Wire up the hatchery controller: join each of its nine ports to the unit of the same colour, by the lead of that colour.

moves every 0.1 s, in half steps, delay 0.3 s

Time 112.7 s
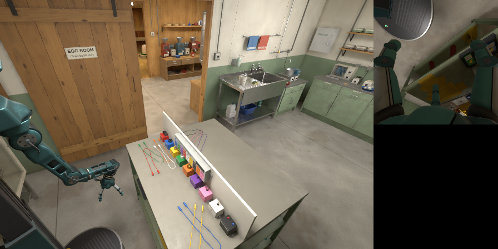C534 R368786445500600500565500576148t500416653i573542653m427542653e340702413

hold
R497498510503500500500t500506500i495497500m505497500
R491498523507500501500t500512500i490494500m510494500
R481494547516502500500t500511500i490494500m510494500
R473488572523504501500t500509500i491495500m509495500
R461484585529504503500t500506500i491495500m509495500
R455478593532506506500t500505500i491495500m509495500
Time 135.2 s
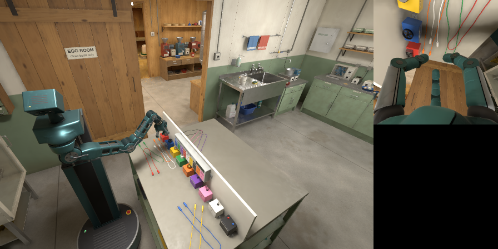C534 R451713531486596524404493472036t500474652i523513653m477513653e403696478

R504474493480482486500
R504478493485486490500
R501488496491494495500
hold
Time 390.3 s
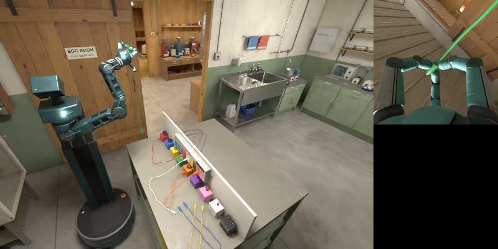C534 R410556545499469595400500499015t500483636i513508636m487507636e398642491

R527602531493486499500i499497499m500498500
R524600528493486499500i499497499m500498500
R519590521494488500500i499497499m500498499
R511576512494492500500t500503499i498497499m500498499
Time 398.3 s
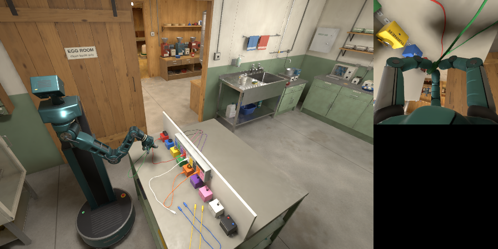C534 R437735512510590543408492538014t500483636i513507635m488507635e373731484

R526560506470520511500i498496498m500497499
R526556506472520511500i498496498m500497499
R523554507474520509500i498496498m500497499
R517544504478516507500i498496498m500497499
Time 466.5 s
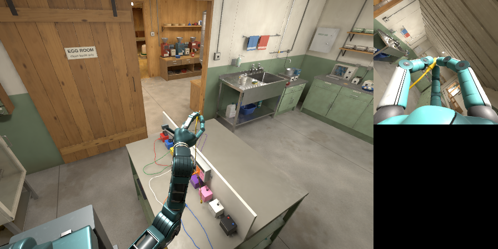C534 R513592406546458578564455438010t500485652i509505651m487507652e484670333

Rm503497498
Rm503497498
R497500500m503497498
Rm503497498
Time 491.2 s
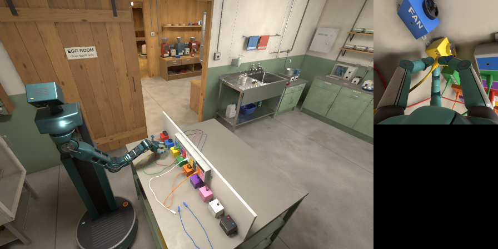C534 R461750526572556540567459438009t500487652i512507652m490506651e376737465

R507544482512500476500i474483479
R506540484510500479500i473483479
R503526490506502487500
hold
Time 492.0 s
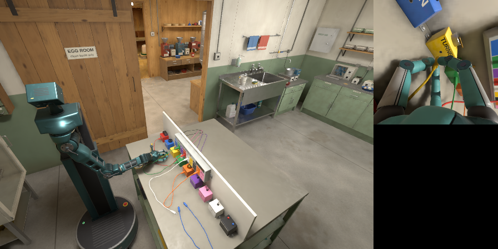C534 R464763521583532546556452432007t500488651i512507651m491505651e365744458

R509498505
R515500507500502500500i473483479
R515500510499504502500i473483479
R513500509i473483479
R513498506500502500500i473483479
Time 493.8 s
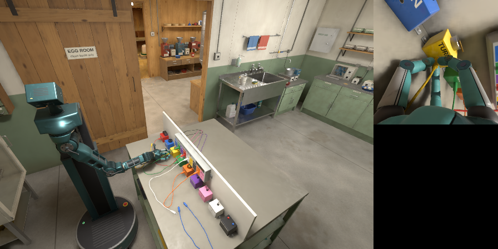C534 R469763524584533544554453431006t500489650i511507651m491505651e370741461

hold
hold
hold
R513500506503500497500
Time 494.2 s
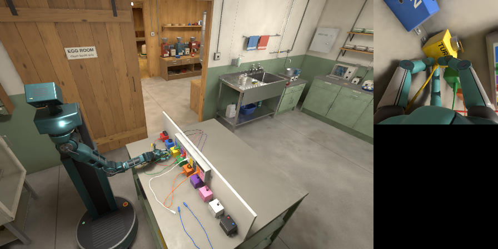C534 R470763524584533544555453431006t500489650i511506651m491505651e371741461

R516502506502498494500
R518502507504498493500
R521500510502498494500t501528480i465478465m534481469
R525500511502498494500i465478466m534481470
R525500511504496495500i465480468m535480467
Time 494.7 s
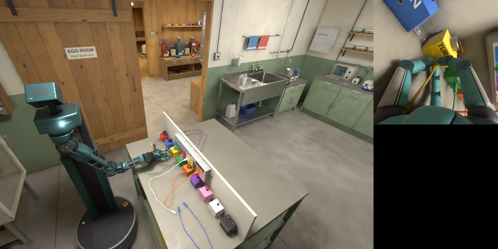C534 R470763524584530545554452431006t500489650i511506650m491505651e371741461

R522500511504496495500
R525498514502498494500
R525498514
hold
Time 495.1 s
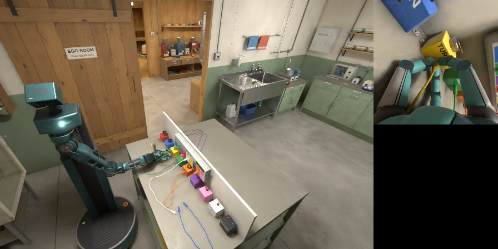C534 R471763524584526547554452431006t500489650i511506650m491505650e372740461

hold
hold
hold
R516498509
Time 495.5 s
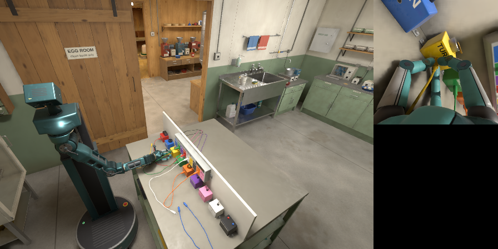C534 R471763524584525548554452431006t500489650i511506650m491505650e372740460

R509498505
R505498504501500498500
R503498503t500522486i472484478m528484477
R500498503t500508496i489494494m511494494
Rt500499500i500500501m500500501
Rt500499500i501500500m499500500
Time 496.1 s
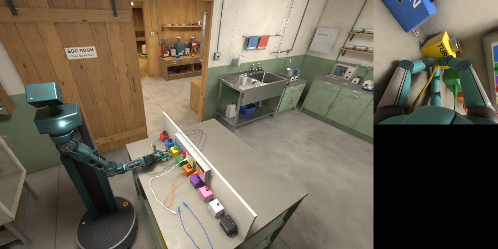C534 R471763524584524548553452431006t500489650i511506650m491505650e371741460

Rt500499499i501501499m499500499
Rt500498500i501501499m499500499
Ri502501499m499501499
Rt500498500
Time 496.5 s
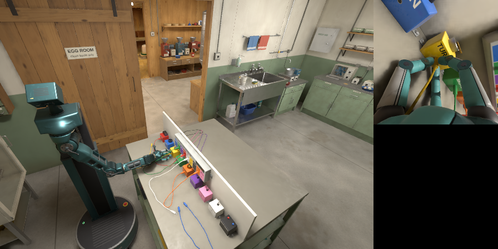C534 R471763524584524548553452431011t500487651i513507652m489507651e370741460

Rt500500499i501500500
R500500500
Rt500501500
hold
hold
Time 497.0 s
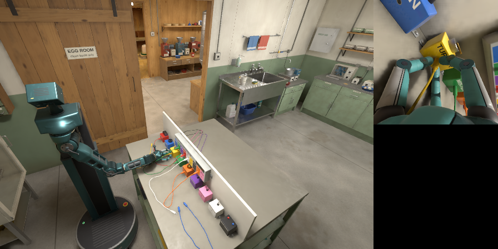C534 R471763525584524548553452431014t500485650i515508651m487508650e371741460

R493494496t500496501i503501501m496502501
R482488490t500494502i504502502m495503502
R470482483t500494502m495503502
R461478478t500496501
R451474471i502501500
R445472469499500502500
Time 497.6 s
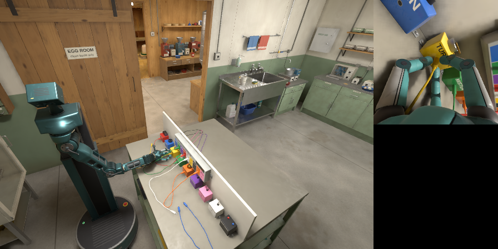C534 R469761523584524548553452431022t500481651i517510652m484510652e367743458

R444470468496500505500t500499501
R444468470494500510500
R447464473490500518500
R450460476488502524500
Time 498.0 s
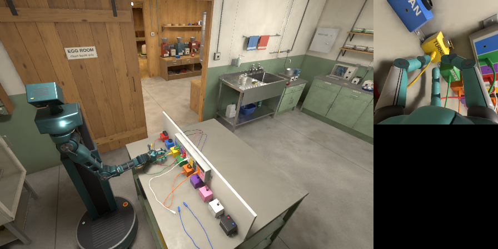C534 R458756517584525548554452431027t500479652i519511652m482511653e358747454

R454456477485502527500
R456456481485500527500
R467450496489496519500
R480444514494494510500
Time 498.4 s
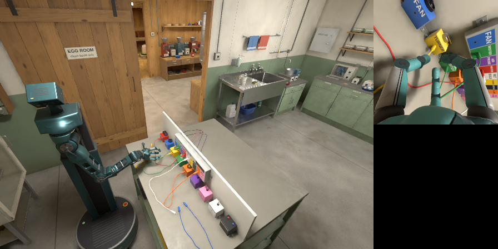C534 R447749511580540545560454434027t500478653i519511652m481511653e357748454

R499434538501490496500
R512428557507486485500
R520424569511482478500
R523422575512482474500
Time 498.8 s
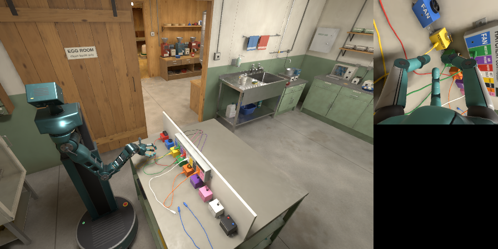C534 R441738511574551544566457439027t500478653i519511652m481511653e365744458

R524422576512482474500
R523422575512482474500
R524422573513482472500
R524424573513482472500
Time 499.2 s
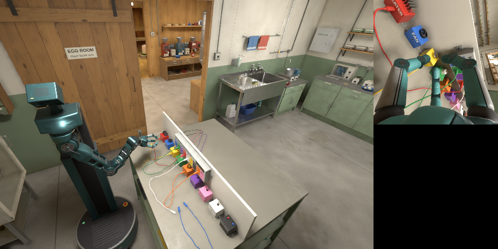C534 R445721526575535556566450444027t500478653i519511652m481511653e373739465

R526424575514482475500
R526422575514482475500
R524422573512482474500
R524426570512484474500
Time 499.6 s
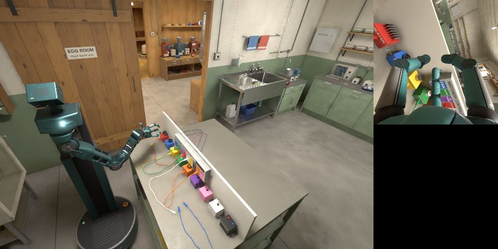C534 R450704543571515568562443447027t500478653i519511652m481511653e380732472

R519436561511486478500
R514452546509488484500
R508474525
hold
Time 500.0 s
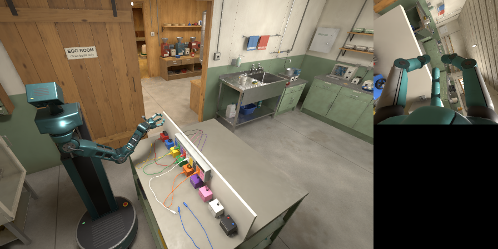C534 R455688559563495577558436449027t500478653i519511652m481511653e387722479

hold
hold
hold
hold
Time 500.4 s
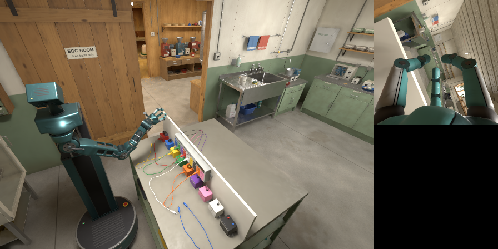C534 R456683563560490580556435450027t500478653i519511652m481511653e389719481

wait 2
B504500500
B516500500
B532500499
R505500488501500498500 B546500498
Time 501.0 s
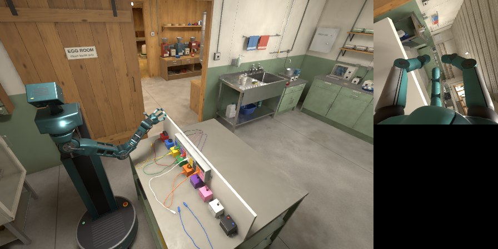C534 R456683563560490580556435450027t500478653i519511652m481511653e389719481

R507498485 B553500498
B553500498
B546500498
B533500498
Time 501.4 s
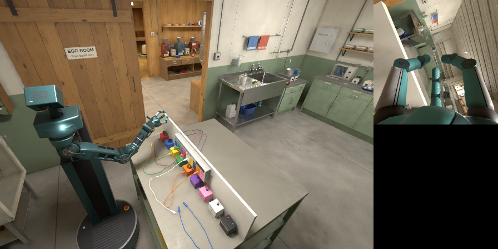C534 R465683547560490579556434449027t500478653i519511652m481511653e397720465

B515500499
hold
hold
hold
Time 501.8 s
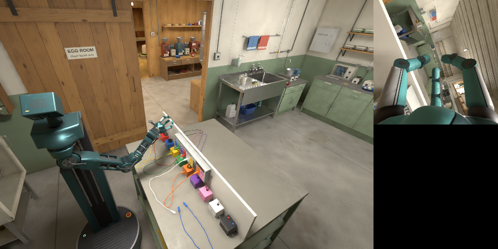C534 R473683533560489579556435449027t500478653i519511652m481511653e405719452

hold
hold
hold
hold
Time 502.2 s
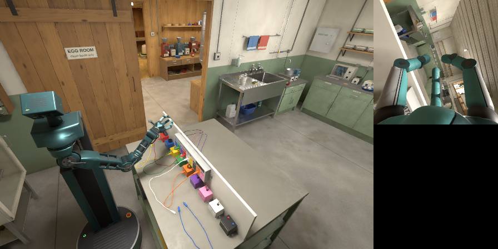C534 R472683535560490579556434449027t500478653i519511652m481511653e404719453

hold
hold
hold
R484524500496496505500
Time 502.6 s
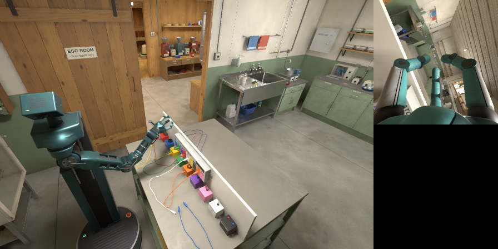C534 R472683535560490579556434449027t500478653i519511652m481511653e404719453

R468550504489492509500
R452572507483490514500
R444582507480488517500
R439592506479486519500
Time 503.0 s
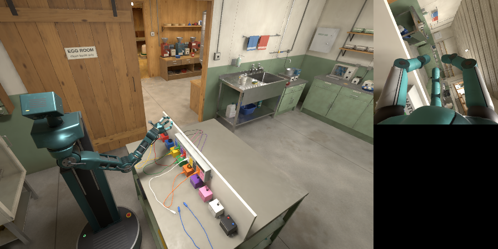C534 R469688535558494581559434453027t500478653i519511652m481511653e403721452

R439592506479484519500
R441592508477484517500
R440592509477486517500
R440594509479486519500
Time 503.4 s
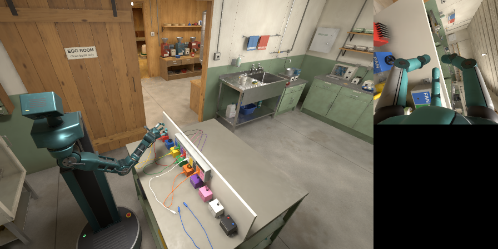C534 R456707536550514586571437469027t500478653i519511652m481511653e397727451

R438592508479486519500
R441592508479486519500
R440592509479486519500
R441594508479486519500
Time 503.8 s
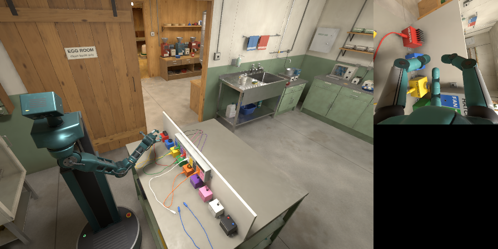C534 R445725538539531587580442484027t500478653i519511652m481511653e392731451

R443590509480486517500
R451578505481486516500
R461558506485490511500
R479534503492494506500
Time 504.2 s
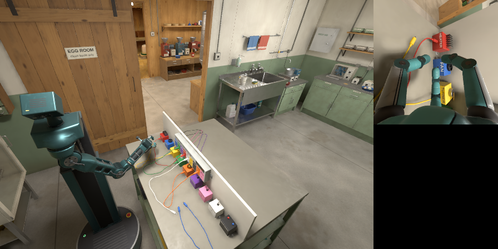C534 R430748540524550583589454503027t500478653i519511652m481511653e386734451

hold
R500500500499500502500
hold
R500498500
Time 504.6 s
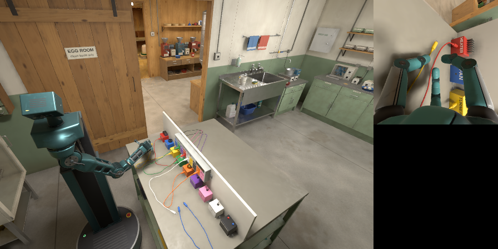C534 R425756540516557581591459511027t500478653i519511652m481511653e385735452

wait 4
R500498500
hold
hold
hold
R501502511
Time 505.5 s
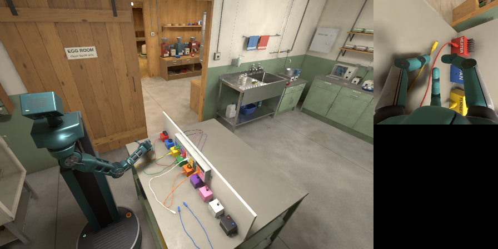C534 R425756540516557580591459511027t500478653i519511652m481511653e385734452

R502506525
R505512544500502500500
R506518558500504500500
R506520561
R506520555500504500500
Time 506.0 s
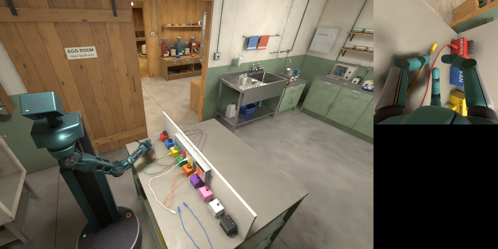C534 R425757545517557580591459510027t500478653i519511652m481511653e386732455

R503520542
R501520527
R500516513
R500512506
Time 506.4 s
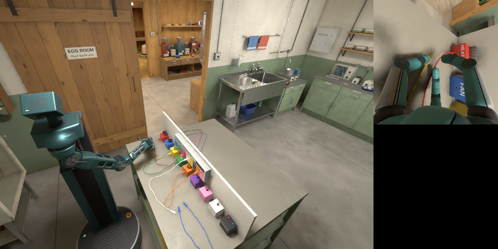C534 R426762557519557580591459508027t500478653i519511652m481511653e388726463

R500512503
R499512502t500504500i498499500m503499500
R500512500t500506500i493496500m504497500
R498510499t500506500i491495500
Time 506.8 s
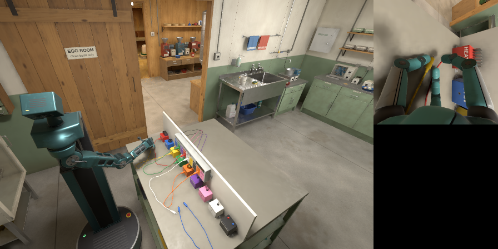C534 R426765559519557580591459508027t500478653i519511652m481511653e389725464

R498510499t500506500i496498500m504497500
R497510500t500506500i496497500m504498500
Rt500501499i499499500m501500500
Rt500505498i494497498m505497498
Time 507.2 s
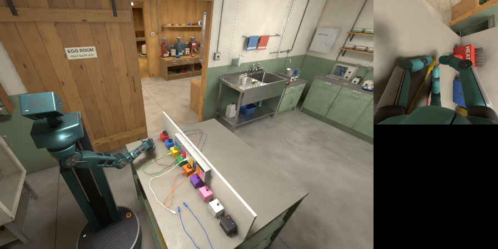C534 R427766559519557580591459508015t500484653i513507652m486508652e389725464

Rt500506497i494497497m506496497
R497504500
Ri498499499
hold
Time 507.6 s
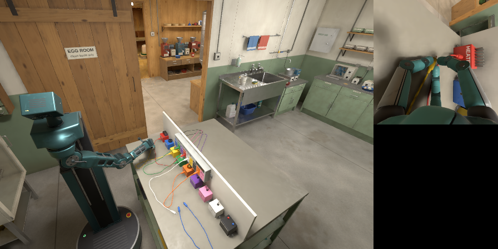C534 R427766559519557580591459507010t500486653i509505652m486508653e389725464

R497504500500500500500
hold
hold
R497502500i499500500
R497498500m507496497
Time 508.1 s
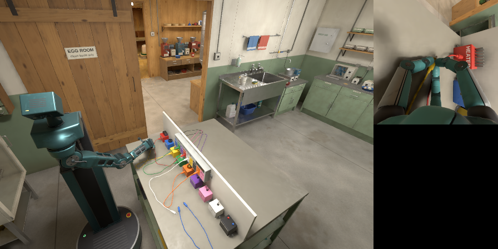C534 R427766559520557580591458508007t500487653i506504650m487508653e388725464

R497496500
R500492500
R500488500
R500482500
R500476500
